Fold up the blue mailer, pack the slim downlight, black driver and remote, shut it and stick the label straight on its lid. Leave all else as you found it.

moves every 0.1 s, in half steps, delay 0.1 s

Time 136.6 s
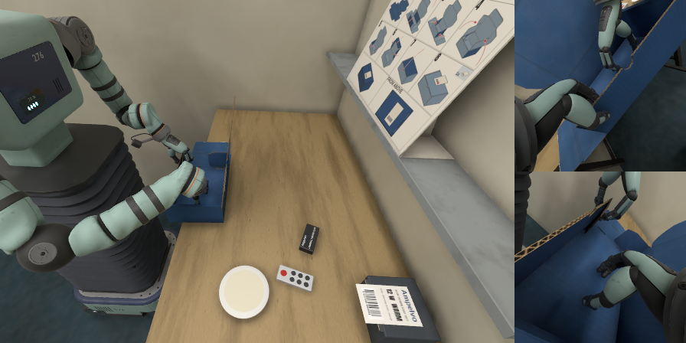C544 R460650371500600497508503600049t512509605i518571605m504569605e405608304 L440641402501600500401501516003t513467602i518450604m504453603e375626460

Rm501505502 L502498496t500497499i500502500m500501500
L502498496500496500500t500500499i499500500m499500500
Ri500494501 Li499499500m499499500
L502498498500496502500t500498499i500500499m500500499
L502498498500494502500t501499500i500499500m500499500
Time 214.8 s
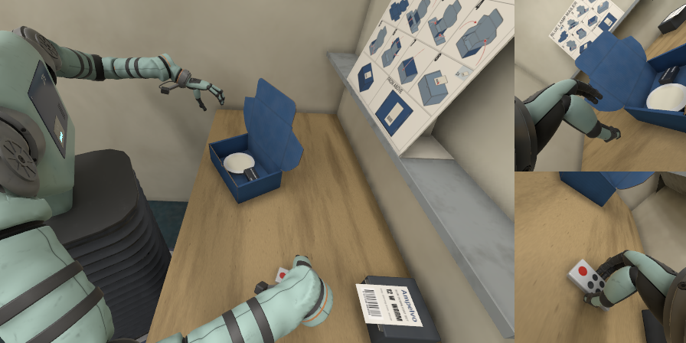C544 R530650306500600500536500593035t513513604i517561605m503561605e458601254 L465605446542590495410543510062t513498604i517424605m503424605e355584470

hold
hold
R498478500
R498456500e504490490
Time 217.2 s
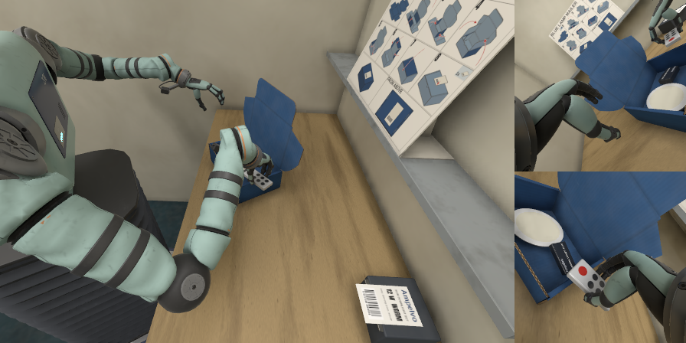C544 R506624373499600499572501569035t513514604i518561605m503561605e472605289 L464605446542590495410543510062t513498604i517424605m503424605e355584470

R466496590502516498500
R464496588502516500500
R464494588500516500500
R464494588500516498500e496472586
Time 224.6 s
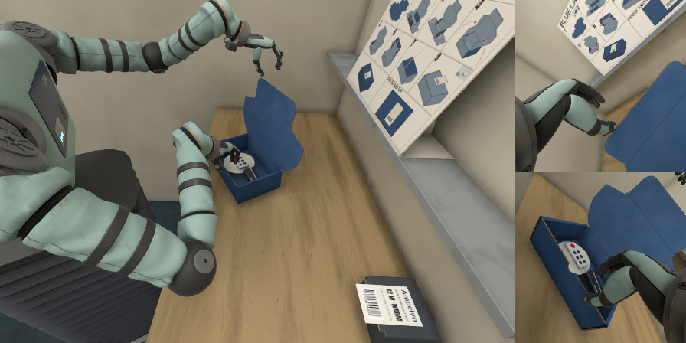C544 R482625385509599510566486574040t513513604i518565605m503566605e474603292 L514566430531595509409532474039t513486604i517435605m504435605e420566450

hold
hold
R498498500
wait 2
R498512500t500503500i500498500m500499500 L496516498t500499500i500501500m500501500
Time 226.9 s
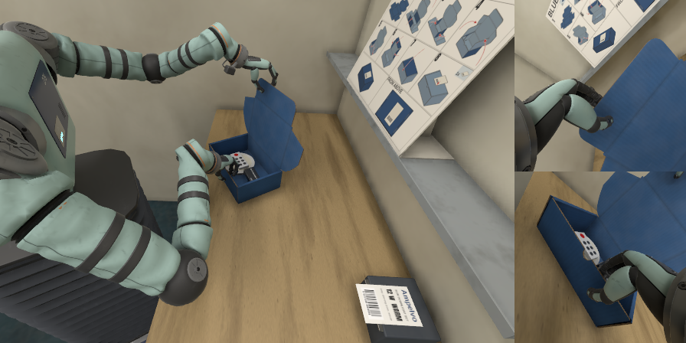C544 R481638385509599510566486574022t513523604i518556605m503559605e470607290 L512580429531595509409532474021t513476604i518444605m504442605e416575450

Rt501510497i500493498m500496499 Lt501492498i500506499m500503499
Rt500499500i500499500m500499500 Lt500502500i500499500m500501500
Rt500504499i500497499m500499500 Lt500495499i500503499m500502500
Rt499496502i500502501m500499501 Lt499503502i500500501m500500501
Rt500499500m500500501 Lt499500501m500504501
Rt501508498i500494499m500497499 Lt500499500i500501500m500501500
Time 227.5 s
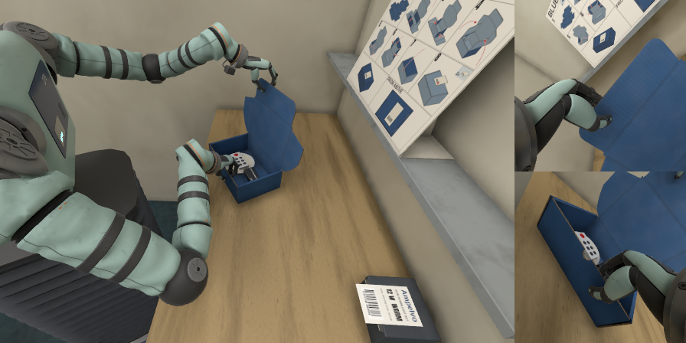C544 R481638385509599510566486574015t513527603i518553604m503556605e470607290 L512580429531595509409532474016t513473603i518447604m504444605e416575450

Rt500499500i500501500m500499500 Lt501488496i500508497m500505498
Rt500506499i500497499m500497499 Lt500499500i500501500m500501500
Rt501512497i499493498m500495499 Lt500495499i500503500m500502500
Rt501515495i499490497m500494498 Lt500497500i500502500m500502500
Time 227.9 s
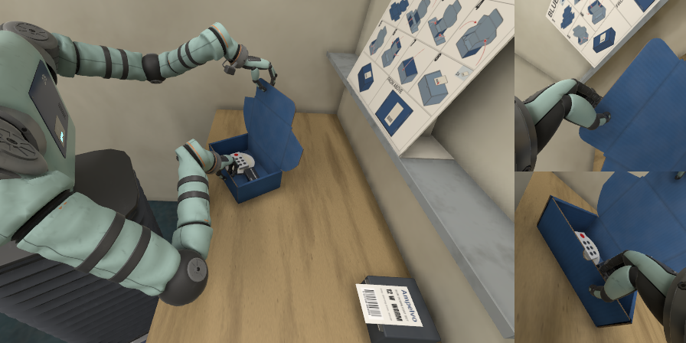C544 R481638385509599510566486574012t513529603i518552604m503554605e470607290 L512580429531595509409532474007t513468602i518451604m504447604e416575450

Rt501510497i500493498 Lt500505502i500497501m500500501
Rt499491503i501505502m500500502 Lt500505502i500500501m500501501
R498496500500498500500m500499502 Li500498501m500504501
Rt499492502i500504501m500498502 Lm500505500
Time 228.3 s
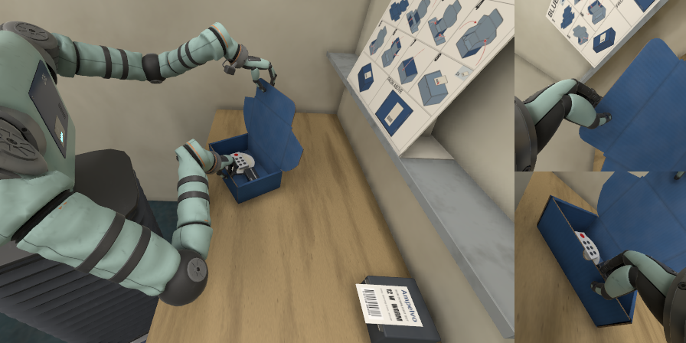C544 R481638385509599510566486574002t514534602i518549604m503549604e470607290 L512580429531595509409532474011t513471604i518449605m504448605e416575450

R498498500500500500500m500495500 Li500499500m500506500
Rm500495500 Lm500506500
Rm500494500 Lm500506500
Rt501511497i500493498m500498498 Lt501488497i500508498m500503498
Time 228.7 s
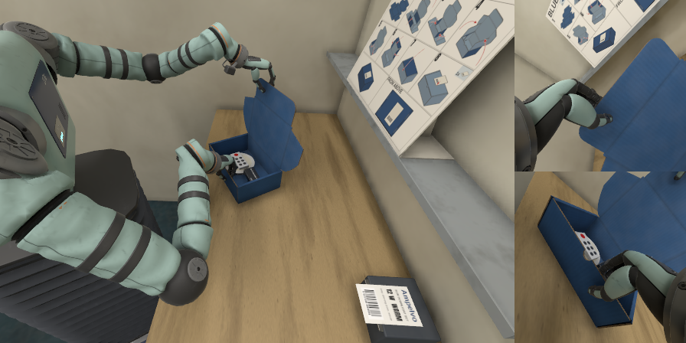C544 R481638385509599510566486574010t513527604i518553605m503545605e470607290 L512580429531595509409532474009t513473605i518449605m504454606e416575450

Rt502521492i499486495m501495496 Lt500496500i500503500m500502499
Rt503527488i499483493m501493495 Lt499497500i500504500
Rt502518492i499488495m500494497 Lt500497499i500501500m500502499
Rt501512495i500492497m500496498 Lt501486494i499508496m500505497
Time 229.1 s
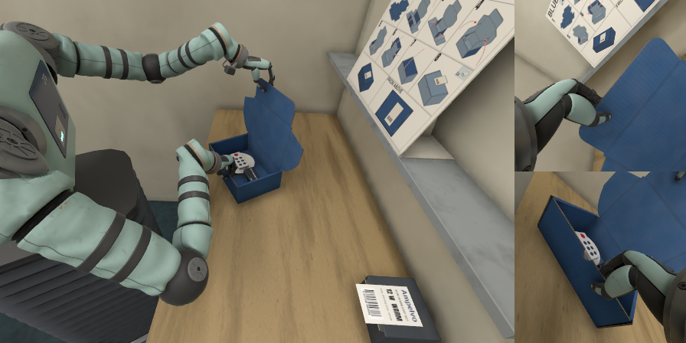C544 R481638385509599510566486574000t514536602i517548604m504543604e470607290 L512580429531595509409532474002t513469605i518452605m504457606e416575450

Lt503477489i499514493m500508495
Lt503475487i499515492m501509494
Rt500512495i500490496m500494497 Lm501510495
Lt502477489
Li498514493
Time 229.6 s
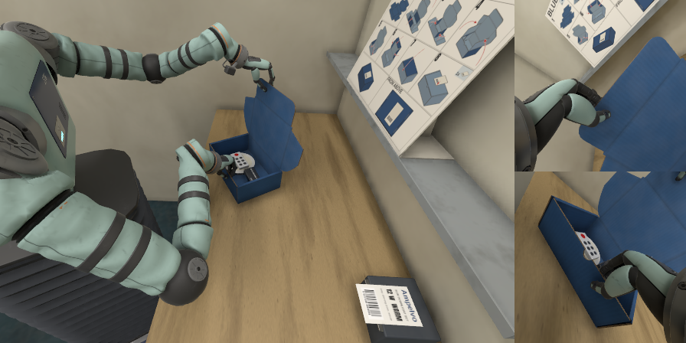C544 R481638385509599510566486574000t514536602i518548604m504543604e470607290 L513580429531595509409532474000t515466603i519454604m506457605e416575450

hold
R498502498
R498506498
Rt500514494i499489496
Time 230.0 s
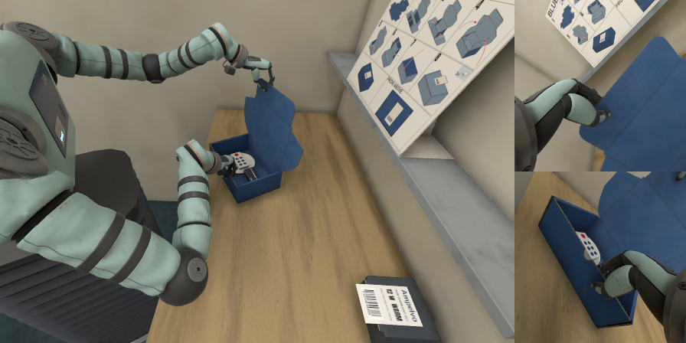C544 R481638385509599510566486574000t514536602i518548604m503543604e470607290 L512580429531595509409532474000t515466603i519455604m507457605e416575450

R498504500t500517492i499487495m501494497
Rt501519491i499485494m501493497
Rt501520490i498485493m501493496
hold
hold
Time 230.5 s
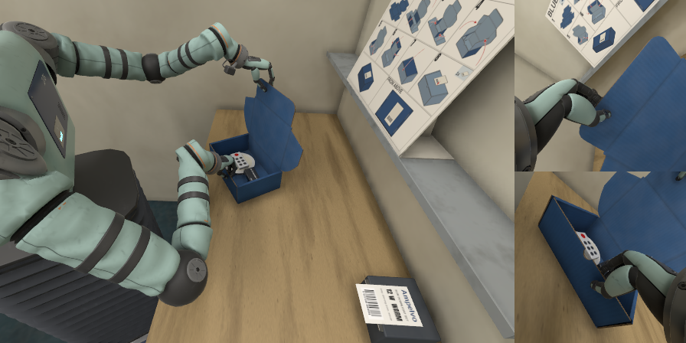C544 R481638385509599510566486574000t514536602i516547604m503543604e470607290 L512580429531595509409532474000t515466603i519454604m507457605e416575450

Lt501477488m498511493
hold
hold
L488496496504500484500m501509494
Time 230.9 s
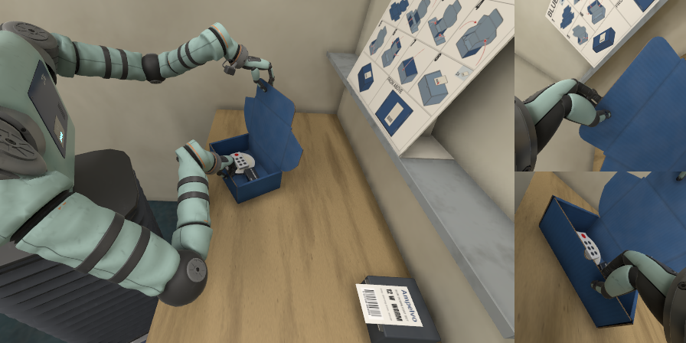C544 R481638385509599510566486574000t514536602i514547604m503543604e470607290 L512580429531595509409532474000t515466603i519454604m503458605e417575450

Rt500519490i503485493 L478496492508500470500
L474498490510500464500
L474500490510500464500
L474502488510500464500
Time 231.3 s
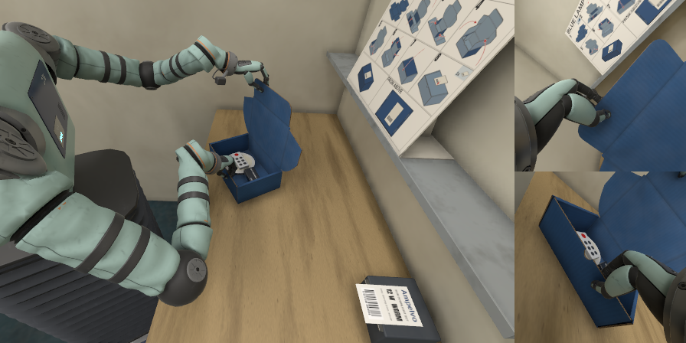C544 R481638385509599510566486574000t514537602i514547604m503543604e470607290 L509580427550585515418552476000t515466603i519454604m502458604e410582452

L476502488510500464500
Rt499518491m501492496 L476500490510500464500e462538502
L476500490510500464500e464534500
L478502490510500466500
